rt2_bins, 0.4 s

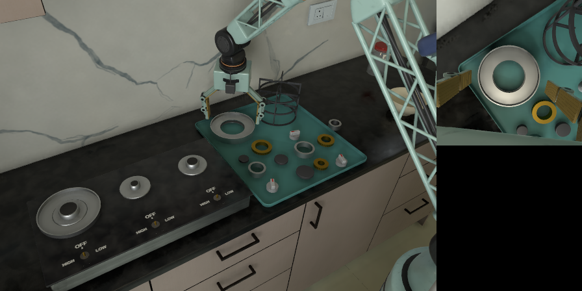R 847 115 910, 9 -7 -99, -64 -76 0, 176. Camera -103 714 1737, 66 -37 -65, -50 -87 -1

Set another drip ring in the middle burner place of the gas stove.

0 130 127 116 128 128 128 0
